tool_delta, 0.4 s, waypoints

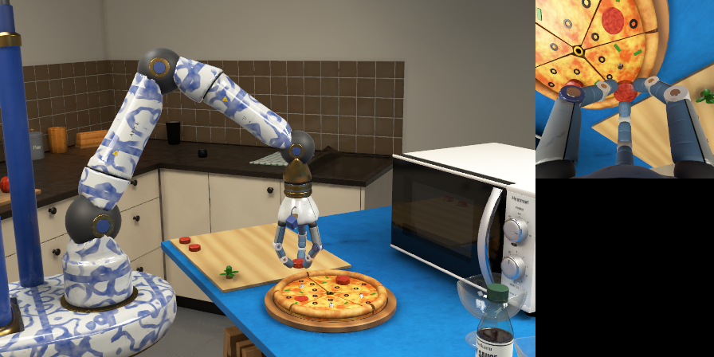R 60 497 1358, 1 100 1, -75 0 66, 25, tips 0 -19 146, 18 10 146, -19 11 146. Base. Camera 579, 0 22 97, 100 2 0

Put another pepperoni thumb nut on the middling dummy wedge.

R501492515500503472485t500510496i487492494m513493494 B500500500
